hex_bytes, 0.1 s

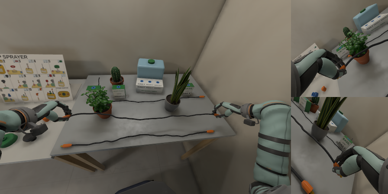R 410 419 293, -18 98 5, -28 -10 95, 9, tips 12 28 104, 20 49 106, 5 49 105. L -290 349 208, 16 97 19, 17 16 -97, 8, tips 14 -29 104, 20 -50 105, 6 -51 105. Base. Head -16 34. Camera 517, 5 72 69, 100 -6 0

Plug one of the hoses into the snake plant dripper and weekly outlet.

8D482D7FA8188D4834FFF8008008008008008008008008007F97B27058218C07A5FFF800800800800800800800800800800800800800800
